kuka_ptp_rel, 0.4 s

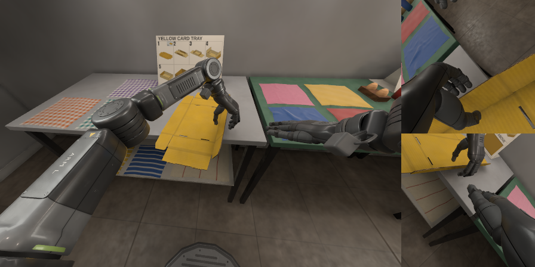R joints 110 71 -79 135 82 -76 45, 409 -212 954, 0 0 -100, 93 38 0, 29, tips 56 103 74, 26 140 101, 5 154 102, -18 145 97, -40 123 85. L joints 99 4 -78 47 105 -82 -55, 597 -38 887, 2 14 -99, 14 98 14, 45, tips 15 -17 125, 21 -77 126, 4 -76 125, -12 -76 122, -27 -77 109. Torso joints 181. Base. Head 6 36. Camera 164 7 1265, 70 9 -71, 10 -99 -2

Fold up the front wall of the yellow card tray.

L: GRIP(30.0)
L: SET_thumb({thumb_x 0.1, thumb_y -5.2, thumb_z 0.0})
L: SET_index({index_x 0.0, index_y 8.4, index_z 0.0})
L: SET_middle({middle_x 0.0, middle_y 6.4, middle_z 0.0})
L: SET_ring({ring_x 0.0, ring_y 6.3, ring_z 0.0})
L: SET_little({little_x -0.1, little_y 6.5, little_z 0.0})
